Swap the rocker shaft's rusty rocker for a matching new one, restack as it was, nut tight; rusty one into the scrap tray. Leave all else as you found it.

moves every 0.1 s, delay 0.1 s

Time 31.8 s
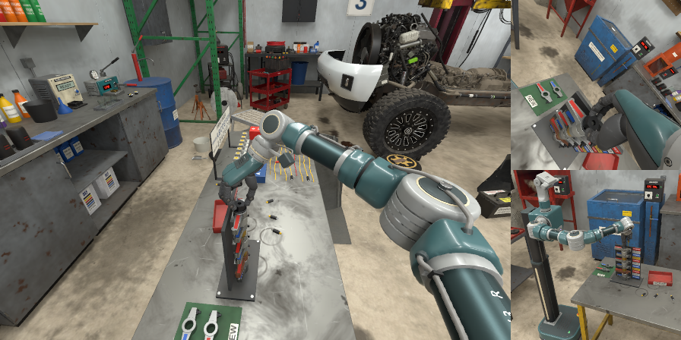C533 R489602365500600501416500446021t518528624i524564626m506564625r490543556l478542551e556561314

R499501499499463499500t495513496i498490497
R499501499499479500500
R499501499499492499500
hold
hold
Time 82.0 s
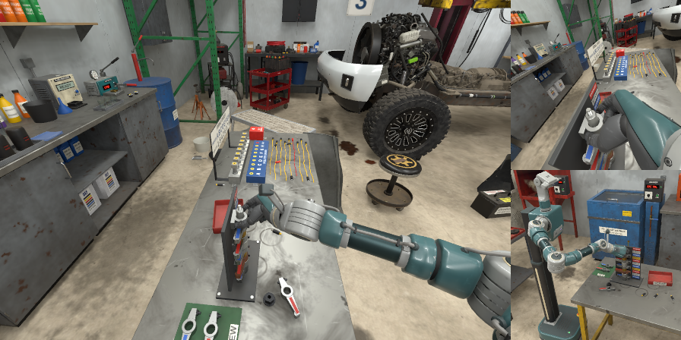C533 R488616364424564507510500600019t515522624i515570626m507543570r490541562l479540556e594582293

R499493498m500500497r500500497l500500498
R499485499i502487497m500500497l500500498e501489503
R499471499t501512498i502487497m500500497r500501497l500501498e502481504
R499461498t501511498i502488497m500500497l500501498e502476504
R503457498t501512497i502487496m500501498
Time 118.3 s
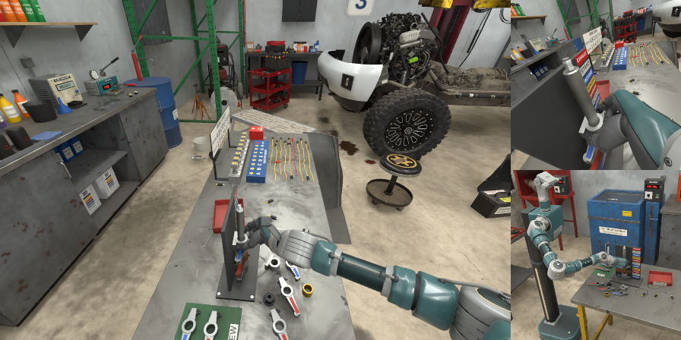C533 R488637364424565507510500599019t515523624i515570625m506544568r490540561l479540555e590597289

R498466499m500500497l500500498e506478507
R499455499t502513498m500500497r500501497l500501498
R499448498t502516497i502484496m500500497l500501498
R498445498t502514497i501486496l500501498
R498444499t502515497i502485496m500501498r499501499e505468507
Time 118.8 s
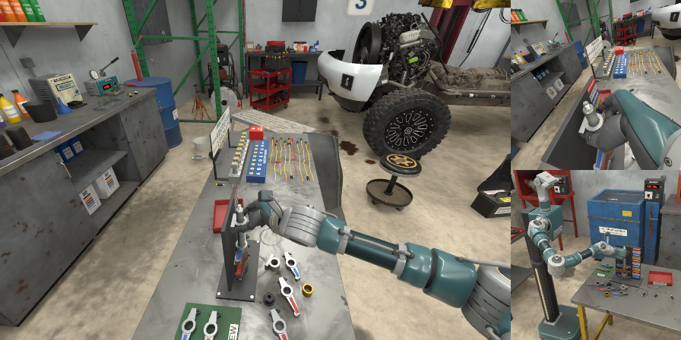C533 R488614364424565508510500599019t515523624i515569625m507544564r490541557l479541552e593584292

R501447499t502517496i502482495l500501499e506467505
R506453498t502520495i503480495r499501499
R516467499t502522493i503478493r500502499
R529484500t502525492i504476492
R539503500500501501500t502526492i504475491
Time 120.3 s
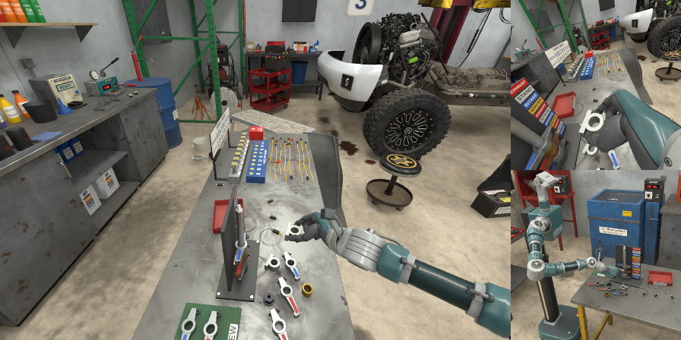C533 R530636365428565527535500594019t515523624i514569625m506545563r490543556l478542551e610590268

R526546499500508500500e498523485
R527546499500508500500e496522487
R527545499500509500500e493525486
R522546498500508500500e490528487
R514545499500505500500
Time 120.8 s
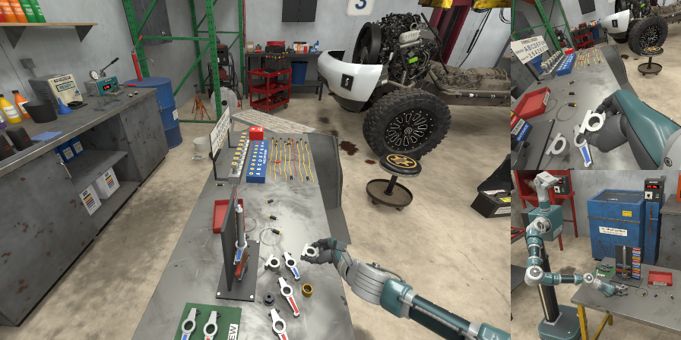C533 R545661366433564537549500587019t515523624i514569625m506545563r490543556l478542551e607603261

R507539499500503499500
R503527499
R500515499
hold
R499501499
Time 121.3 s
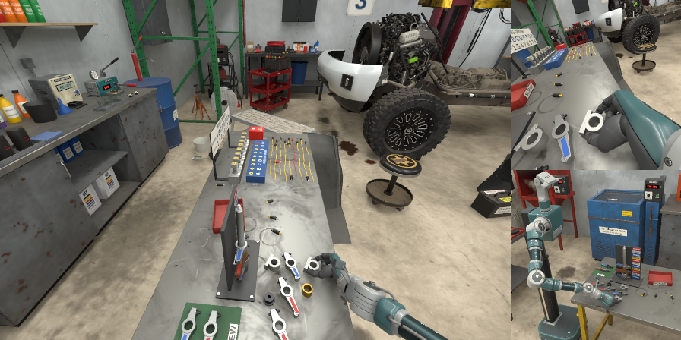C533 R547674366434565539551500586019t515523624i514569625m506545563r490543556l478542551e602612259

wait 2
R499500499t501513497i502487497
Rt499500500i500499500
Rt500499500i500501500
Rt500498500i500502500
Rt500498500i500502500
Rt500498500i500502500
Rt500496500i500504500m500499504r500498504l501498502
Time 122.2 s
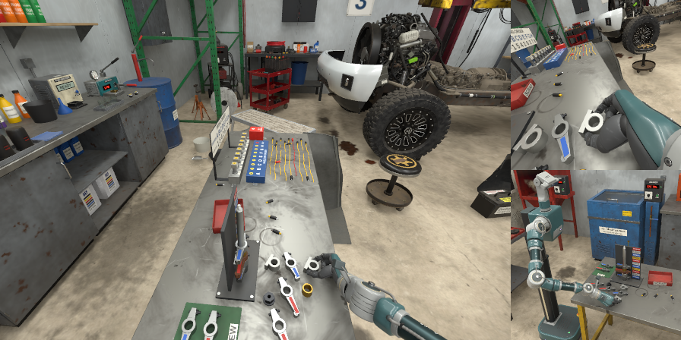C533 R547674366434565539551500586024t515520624i514572625m506545563r490543556l478542551e602612259

Rt500498500m500499506r500499503l500499503
Rm500500506r500498507l501498506
Rm500500506r500500504l500500504
R499495499i501500500m500500505r500500504l500500502
R499487499t500501500m500499504r500500502l500500502
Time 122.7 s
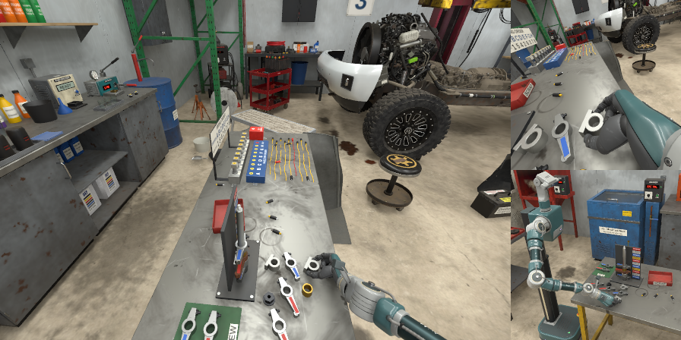C533 R547674366434565539551500586027t515518624i514575625m506544571r490541562l478540557e602611259

R496476499501501500500r500500502
R490465497501502500500e511484502
R479461494500504500500m500500501r500499501l500500501
R466465491500508500500r500499501
R457470488500510500500
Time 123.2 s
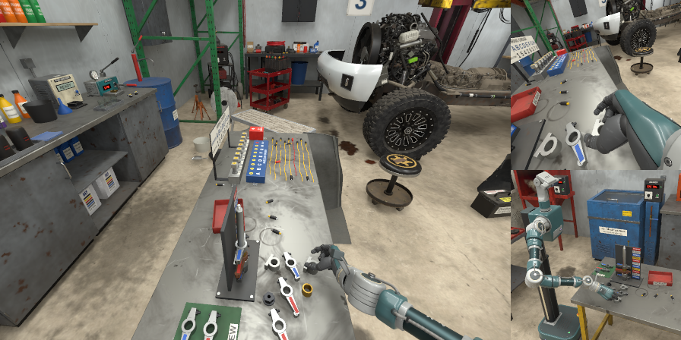C533 R539657364437564544557500582026t515519624i515575625m506543574r490541565l478540559e605607260

R454471487500511500500r500499501e481517510
R455471488500511500500r500500501l501499501e477518515
R455472488500511500500e471521518
R455472488500511500500e464522520
R455472488500511500500e458521523
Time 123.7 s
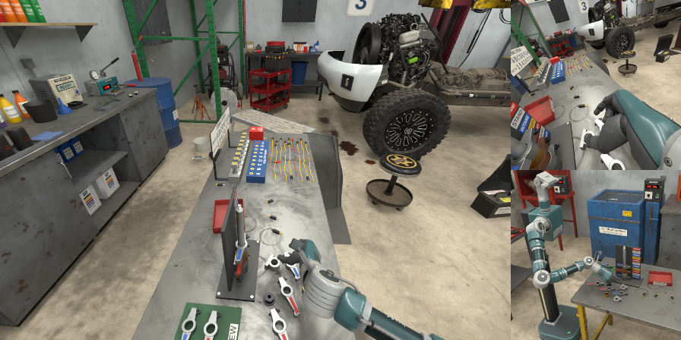C533 R518643358446564554571500571026t515519624i515575625m506543574r490540566l479539560e591618268

R455476490500510500500e455519524
R455481492500508500500e453516523
R461488496500505500500e459510518
R471495499500503500500e471506511
R484499499e484503506
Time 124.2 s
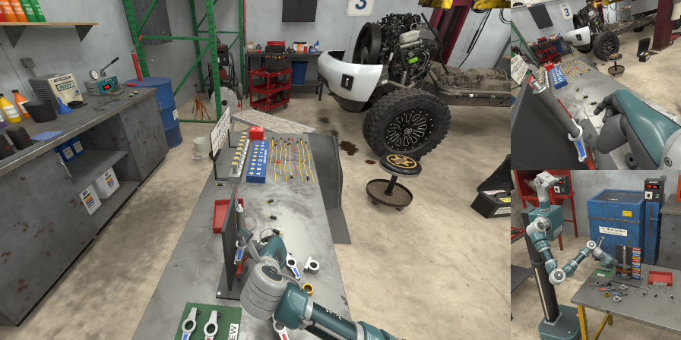C533 R497633355454564561580500560026t515519624i515575625m506543574r490540566l479539560e570625278

R494500499
hold
hold
hold
hold
R494506503
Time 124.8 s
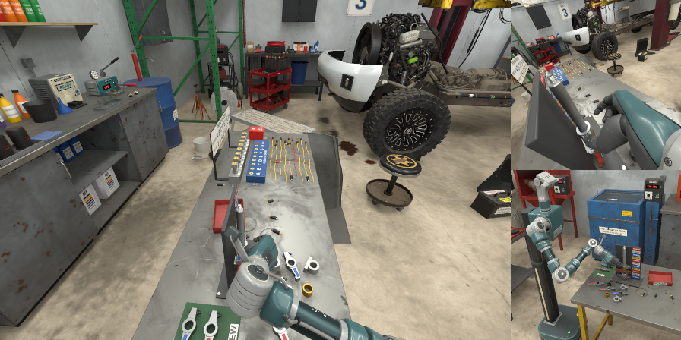C533 R494633355455564562581500559026t515519624i515575625m506543574r490540566l479539560e568626279

R490513508
R489519509
R492520509501500500500
R497519507
R501515505e502499499
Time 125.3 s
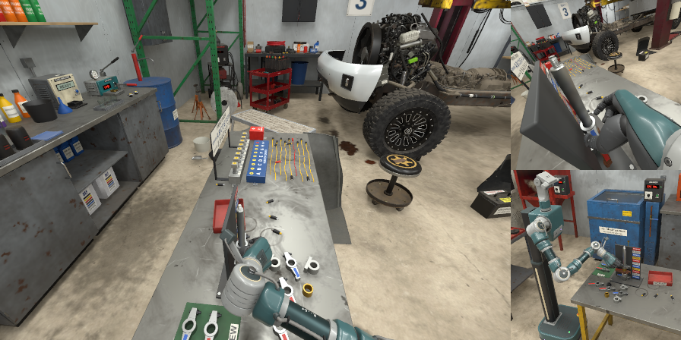C533 R490641360455564562580500559026t515519624i515575625m506543574r490540566l479539560e564628278

R502509506
R500504508
R498502506
Rt499501500
hold
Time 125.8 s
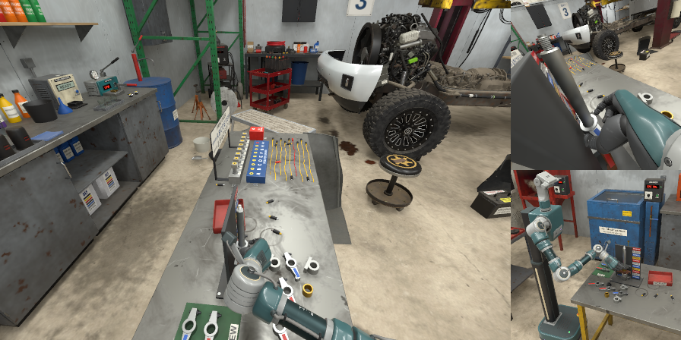C533 R491645363454564562581500559026t515518624i515575625m506543574r490540566l479539560e564627279

hold
R500499499t500501500i500495500
Rt500501500
Ri499495500
Rt500501500i499495500
Ri500495500
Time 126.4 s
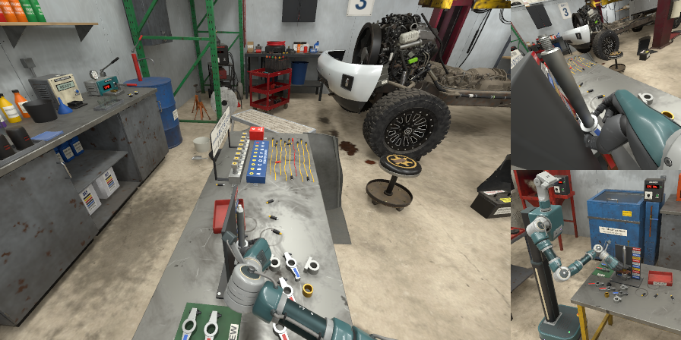C533 R491645363454564562581500559024t515517625i515569626m507543574r490540566l479539560e564627279

Ri500494500
Rt500501500i500494500
Rt500502500i500498500
Rt501515497i502488496m500500499r500500498l500500499
Rt502528493i504476490m500500497r500500497l500500497
Rt503537488i506468485l501500497
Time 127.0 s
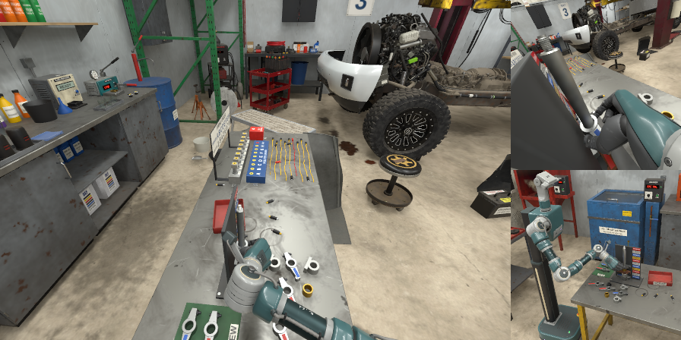C533 R491645363455564562581500559020t515519624i515564625m507543574r490540565l479539559e564627279

Rt503535489m500500497r500500497
Rt504536488i506468485m500500497r500500497l501501497
Rm500500497
Rm500500497r500500497l500500498
Rm500500497r500500497l500500498
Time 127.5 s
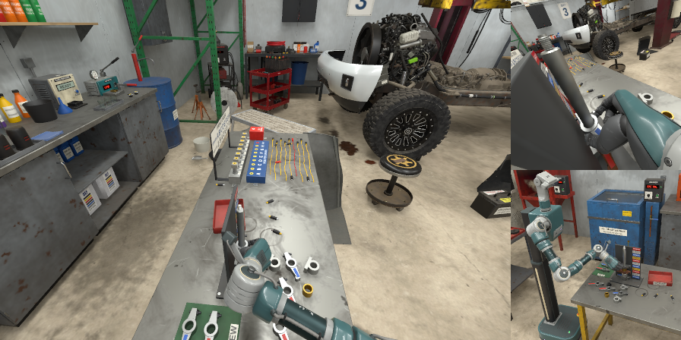C533 R491645363454564562580500559019t515520624i516564625m507544569r490540561l479540555e564627279

hold
R499499499m500500497r500501497l500501498
R499498499500502499500
R499496498500504499500
R498494498500504500500m500501498r499501499l500501499
